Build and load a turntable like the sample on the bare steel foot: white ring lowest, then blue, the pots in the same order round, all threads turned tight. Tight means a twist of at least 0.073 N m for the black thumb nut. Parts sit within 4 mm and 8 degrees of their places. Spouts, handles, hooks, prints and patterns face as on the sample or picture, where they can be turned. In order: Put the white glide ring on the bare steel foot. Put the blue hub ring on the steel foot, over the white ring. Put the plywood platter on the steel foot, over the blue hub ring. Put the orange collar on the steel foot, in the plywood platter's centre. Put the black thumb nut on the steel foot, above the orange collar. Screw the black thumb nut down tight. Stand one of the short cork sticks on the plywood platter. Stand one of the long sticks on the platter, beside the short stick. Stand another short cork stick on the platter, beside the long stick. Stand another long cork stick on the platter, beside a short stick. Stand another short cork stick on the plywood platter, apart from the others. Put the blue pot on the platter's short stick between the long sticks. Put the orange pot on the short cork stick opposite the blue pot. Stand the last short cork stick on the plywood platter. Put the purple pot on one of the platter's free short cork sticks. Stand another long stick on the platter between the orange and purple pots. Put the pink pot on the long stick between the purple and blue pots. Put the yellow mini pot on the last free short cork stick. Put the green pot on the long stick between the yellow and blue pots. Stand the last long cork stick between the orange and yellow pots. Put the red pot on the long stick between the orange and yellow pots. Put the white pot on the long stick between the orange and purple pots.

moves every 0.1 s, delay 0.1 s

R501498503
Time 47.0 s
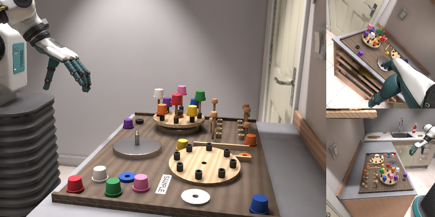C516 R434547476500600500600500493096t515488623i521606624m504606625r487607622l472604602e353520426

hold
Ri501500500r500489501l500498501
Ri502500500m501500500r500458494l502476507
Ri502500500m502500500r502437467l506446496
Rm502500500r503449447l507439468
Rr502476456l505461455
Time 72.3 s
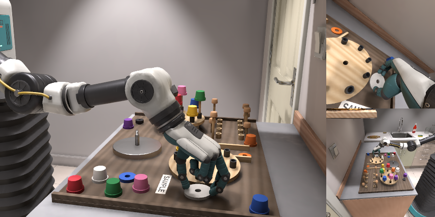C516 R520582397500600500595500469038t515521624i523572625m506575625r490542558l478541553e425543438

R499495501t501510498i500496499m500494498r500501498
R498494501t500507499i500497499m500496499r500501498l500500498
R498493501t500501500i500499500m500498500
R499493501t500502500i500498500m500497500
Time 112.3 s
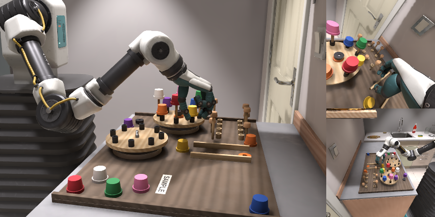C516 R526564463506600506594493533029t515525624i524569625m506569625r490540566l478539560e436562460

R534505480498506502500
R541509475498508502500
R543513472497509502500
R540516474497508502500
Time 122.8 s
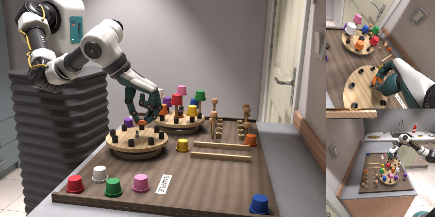C516 R486565456500600500596500527014t515532624i523560625m506563625r490543556l478542551e411543500

R494499501
hold
hold
hold
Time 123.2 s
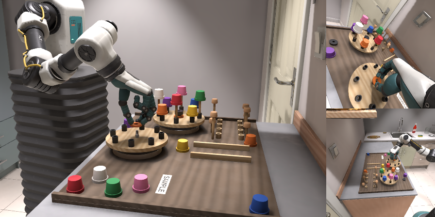C516 R484565456500600500595500531014t515532624i523560625m506563625r490543556l478542551e410542499

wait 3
R500500501
R500501500
R501501500
R501501500
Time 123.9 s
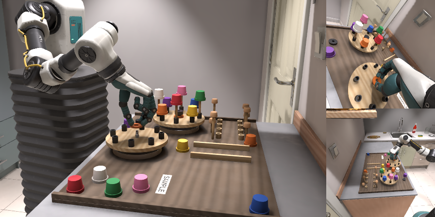C516 R485566455500600500595500531014t515532624i523560625m506563625r490543556l478542551e410542499

R500502500
R500502500
R499503501
R499504501
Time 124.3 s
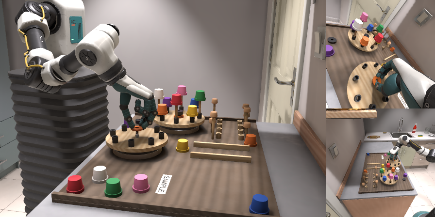C516 R485568455500600500595500531014t515532624i523560625m506563625r490543556l478542551e411543500

R499505501
R499505502
R499505502
R500504502
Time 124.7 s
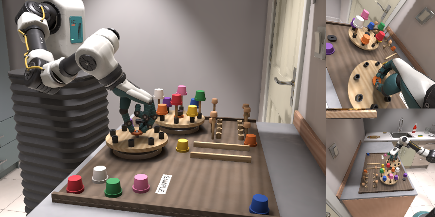C516 R485571455500600500595500531014t515532624i523560625m506563625r490543556l478542551e410544500

R500502502
R499501502
R499500501
R499500501
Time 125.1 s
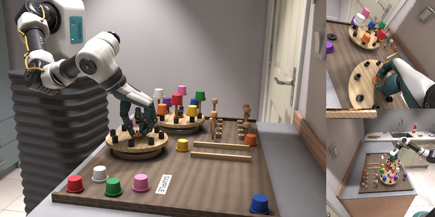C516 R485573455500600500595500531014t515532624i523560625m506563625r490543556l478542551e410544500

Rt500505499i500500499m500498499r500499502l501500501
R500498502t500497500i500506500m500503499r500499503l501498505
R500497502t500492501i500509501m500507500r500498508l500499505
Rt500490501i500509501m500507500r500498507l501498507
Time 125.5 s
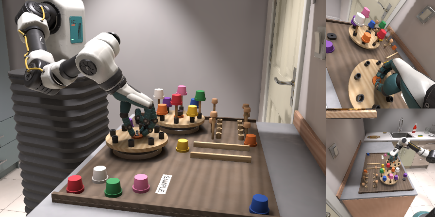C516 R485573455500600500595500531020t515530624i523565625m506565625r490542560l478540555e410544500

Rt500493501
Rr500499503
R499497502t500496500i500504500m500504500
R499492502
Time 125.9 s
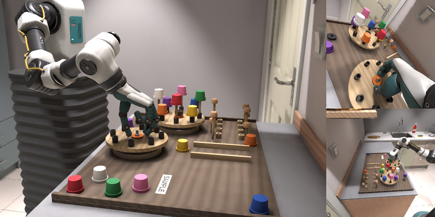C516 R485573455500600500595500531033t515523625i523571625m506571625r490540566l479539559e410544500

R500486504
R500478512
R499472522
R497472534
